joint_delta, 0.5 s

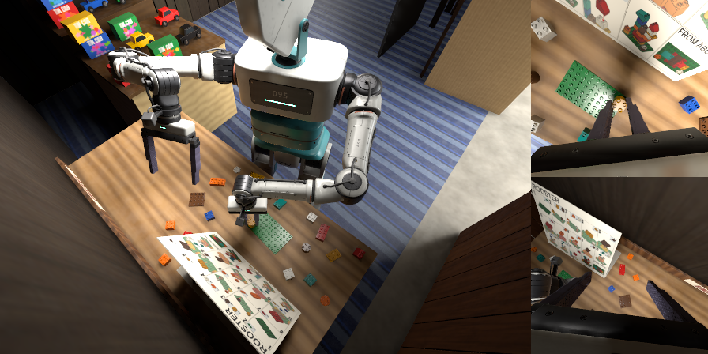R joints 111 55 -82 119 89 -93 62, 468 -220 336, 44 2 -90, 4 -100 0, 128. L joints 77 9 -94 87 77 -84 98, 427 -21 42, 0 0 -100, 32 -95 0, 31. Torso joints 385. Base. Camera 749 195 938, -50 -22 -84, -34 94 -4

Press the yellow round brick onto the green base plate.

R499499499498499501499500 L481500489488483517493470 B500500500
